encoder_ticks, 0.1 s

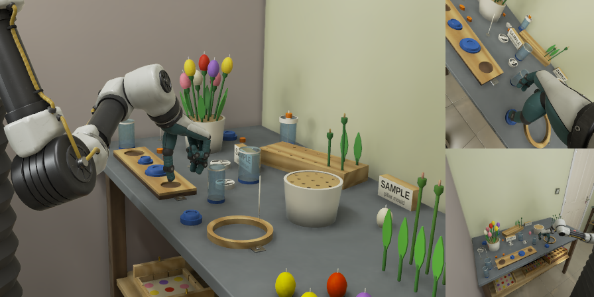R joints -10 25 119 5 -75 34, 389 -357 94, 0 0 -100, 93 -37 0, 57, tips 15 11 124, 24 83 125, 6 83 125, -10 40 66, -21 39 60. Torso joints 443. Base. Camera -781 -861 523, 90 32 -29, 34 -94 1
1931,2328,3396,2100,1199,2430,57,15,11,124,24,83,125,6,83,125,-10,40,66,-21,39,60,443,0,0,2048

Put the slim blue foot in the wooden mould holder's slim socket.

1854,2372,3376,2073,1264,2546,58,15,10,124,23,82,125,6,83,125,-10,40,66,-21,39,60,443,0,0,2048
